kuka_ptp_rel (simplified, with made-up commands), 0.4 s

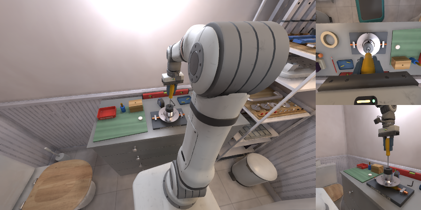R joints 13 4 109 0 67 170, 472 -93 262, 0 -1 -100, 5 100 -1, 27. Torso joints 510. Base. Camera 1 127 664, 68 -20 -70, -28 -96 0

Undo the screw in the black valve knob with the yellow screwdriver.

PTP_REL {A1 -0.10, A2 0.15, A3 -0.20, A4 -0.19, A5 0.32, A6 -43.29}
GRIP(0.1)
